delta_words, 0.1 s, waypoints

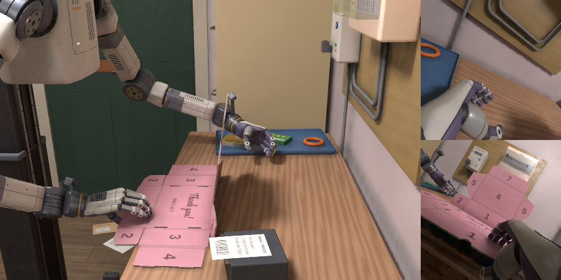R -204 568 1002, 64 74 19, 76 -65 1, 58, tips 15 10 125, 21 83 125, 4 84 125, -13 83 121, -28 86 110. L 153 500 1312, 5 36 -93, -99 -7 -8, 54, tips 15 -12 124, 21 -81 125, 4 -81 126, -12 -82 121, -27 -84 109. Base. Camera 1331, -1 34 94, 100 2 0

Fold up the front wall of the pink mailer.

R right 2 down 6 near 1 tipaway 0 close 6t500505499i500496500m500498500r500497500l500497500 L right 0 close 1t500500500l500499500 B500500500
